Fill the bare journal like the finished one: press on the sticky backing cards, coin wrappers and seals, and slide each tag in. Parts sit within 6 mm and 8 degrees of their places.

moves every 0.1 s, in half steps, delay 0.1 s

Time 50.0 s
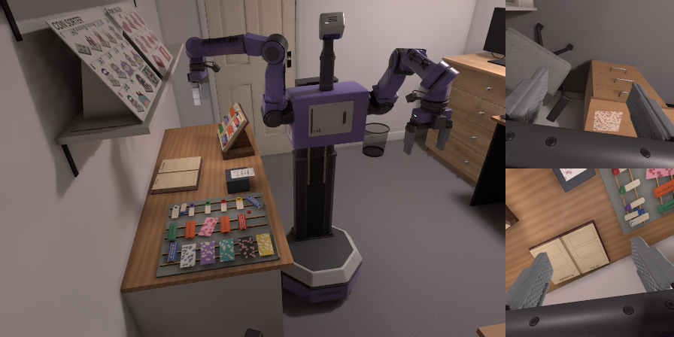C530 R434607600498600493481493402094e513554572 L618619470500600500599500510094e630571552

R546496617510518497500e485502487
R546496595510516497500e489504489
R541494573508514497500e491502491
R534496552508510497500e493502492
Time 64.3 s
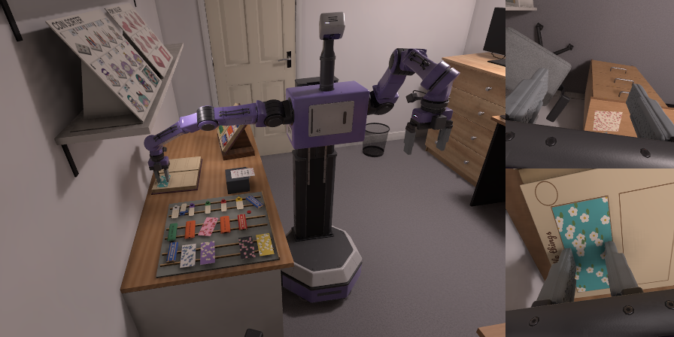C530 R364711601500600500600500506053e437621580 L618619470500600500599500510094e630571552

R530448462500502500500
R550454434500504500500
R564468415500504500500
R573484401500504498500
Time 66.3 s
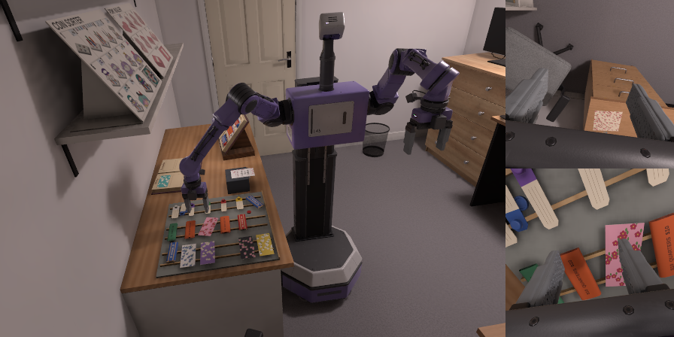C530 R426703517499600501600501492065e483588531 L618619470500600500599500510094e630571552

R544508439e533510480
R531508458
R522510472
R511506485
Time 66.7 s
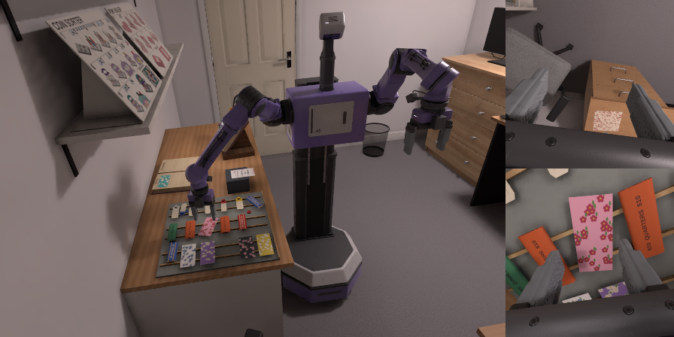C530 R432704508500600500600500490065e488590528 L618619469500600500599500510094e630571552

R504502494500500500500
hold
hold
hold
hold
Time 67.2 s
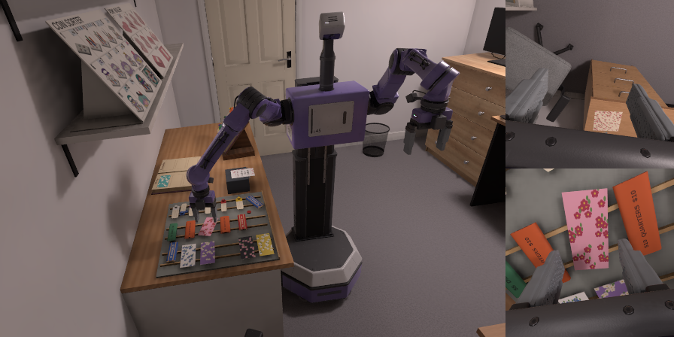C530 R433705507500600500600500490065e489591528 L618619470500600500599500510094e630571552

R500520502500500500497
R500538504
R500548504
R498542500
R498532500
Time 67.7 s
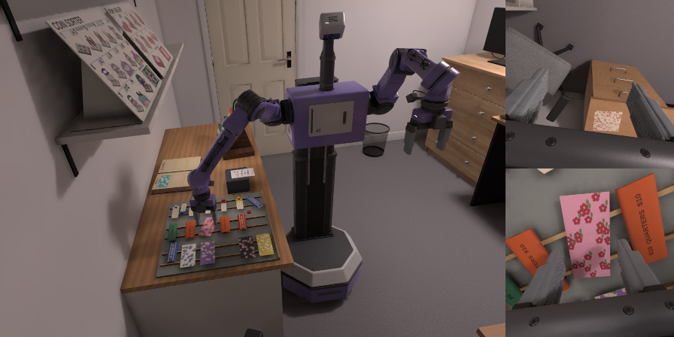C530 R433711508500600500600500490062e486595527 L618619470500600500599500510094e630571552

R500522500
R502512502
hold
R500502500
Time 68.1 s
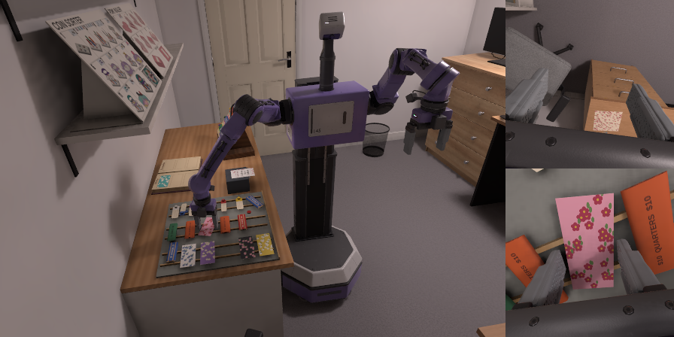C530 R433715508500600500600500490062e485597526 L618619470500600500599500510094e630571552

hold
R500500500500500500488
hold
hold
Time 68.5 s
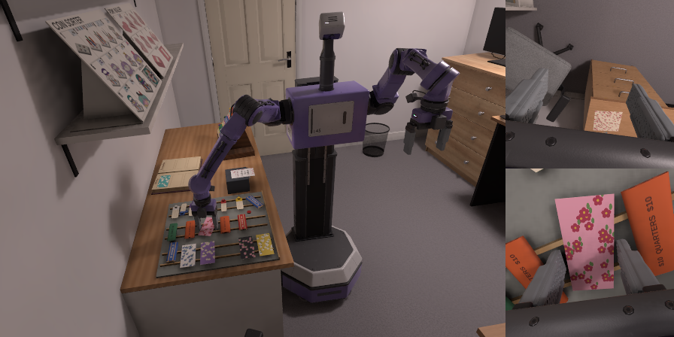C530 R433715508500600500600500490053e484597526 L618619470500600500599500510094e630571552

hold
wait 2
R500484500
R498468502
R491450517
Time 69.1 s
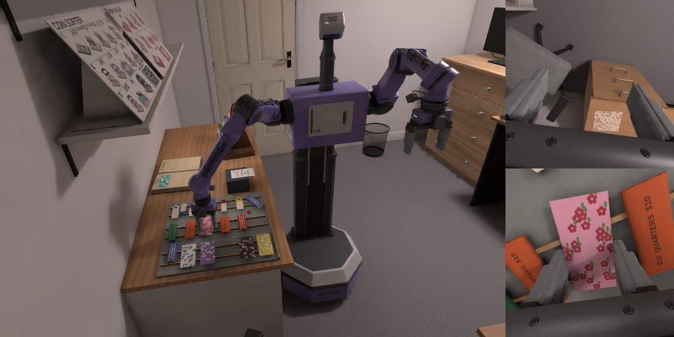C530 R432713508500600500600500490053e485595527 L618619469500600500599500510094e630571552

R480442537500498500500e505460520
R464446567500496500500
R450460592500494500500
R439478608500494500500
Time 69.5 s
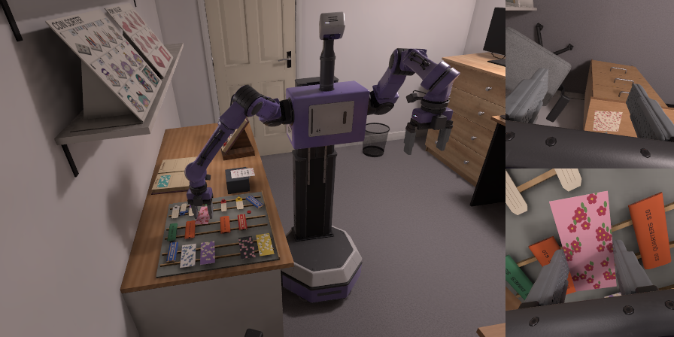C530 R427703518500600500600500492053e483588532 L618619469500600500599500510094e630571552

R436492615500494500500e443486542
R436500615500494500500
R438500614502494500500
R437500612502494500500
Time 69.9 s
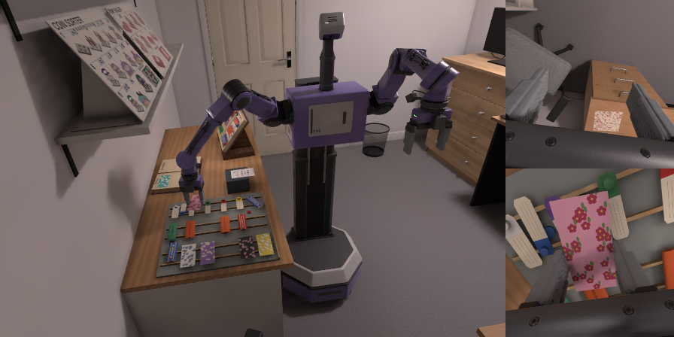C530 R415702539500600499600500496053e472586540 L618619470500600500599500510094e630571552

R436500615502494500500e441508546
R436500615500494502500e443512548
R436500615500492502500e445516548
R436500615
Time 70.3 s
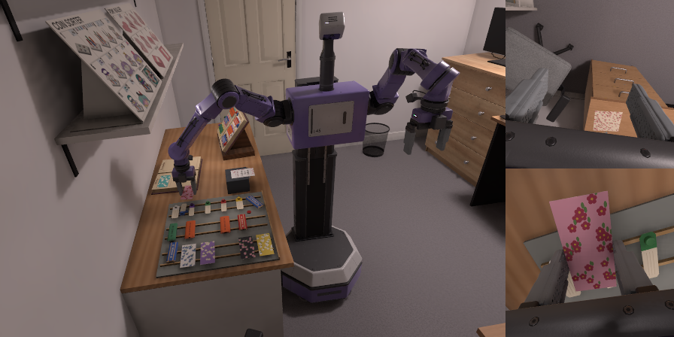C530 R403702560500600499600500500053e461587550 L618619470500600500599500510094e630571552

R436500615500494500500
R435500613500494500500
R437502612500492500500
R441504606502494502500
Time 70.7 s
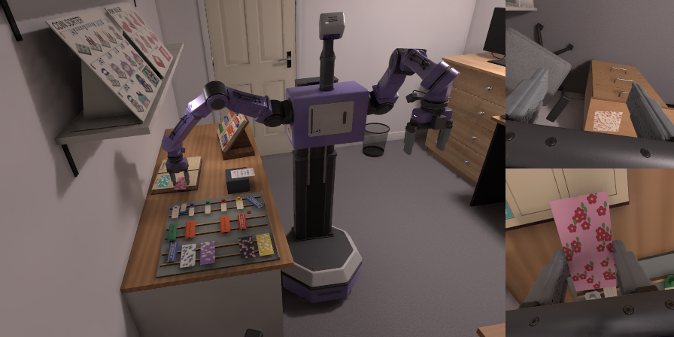C530 R391702581501600499600499505053e451592561 L618619470500600500599500510094e630571552

R446508598502494502500
R453510581
R462512567500496502500
R475514546
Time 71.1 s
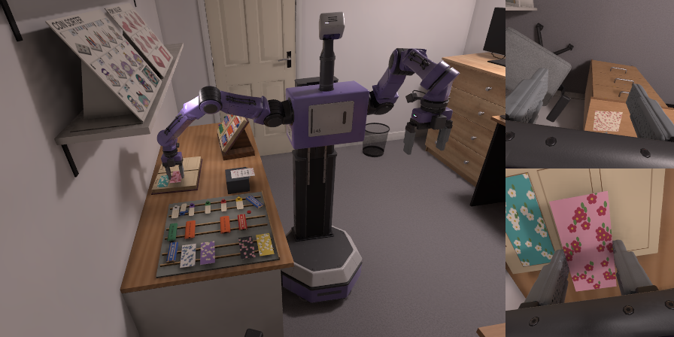C530 R382704597500600500600500508053e444600569 L618619470500600500599500510094e630571552

R484516529
hold
R496504504
hold
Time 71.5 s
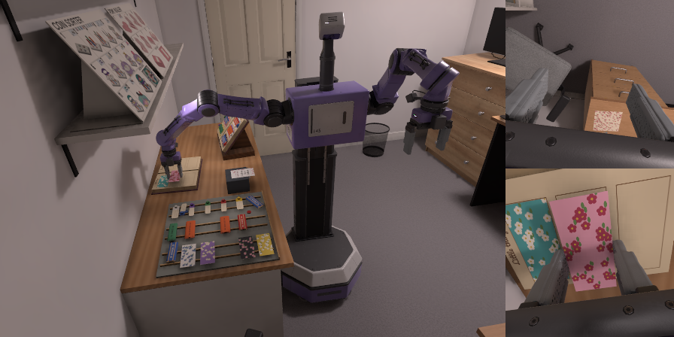C530 R380706601500600500600500509053e442603572 L618619470500600500599500510094e630571552

hold
R502508504
R502518506500502500500
R502526504
R500524502
